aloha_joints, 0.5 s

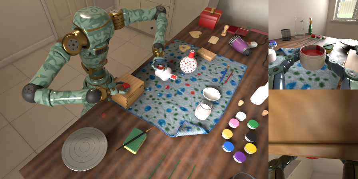R joints 37 74 -40 124 135 -35 -158, 368 -112 855, 24 93 -28, -97 25 0, 34, tips 0 -22 96, 0 23 96. L joints 106 59 -119 121 -77 -24 -112, 453 54 895, 59 -81 0, -81 -59 0, 28, tips 0 19 96, 0 -20 96. Torso joints 227. Camera 751 -527 1463, -41 52 -75, 79 62 0
[1.843, 1.031, -2.075, 2.116, -1.340, -0.414, -1.956, 0.34, 0.000, 0.019, 0.096, 0.000, -0.020, 0.096, 0.651, 1.288, -0.698, 2.160, 2.355, -0.614, -2.759, 0.41, 0.000, -0.022, 0.096, 0.000, 0.023, 0.096, 0.227]

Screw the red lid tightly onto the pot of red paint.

[1.840, 1.030, -2.076, 2.114, -1.343, -0.416, -1.954, 0.16, 0.000, -0.010, 0.080, 0.000, 0.020, 0.069, 0.600, 1.275, -0.651, 2.154, 2.338, -0.627, -2.759, 0.24, 0.000, -0.010, 0.092, 0.000, 0.006, 0.092, 0.228]
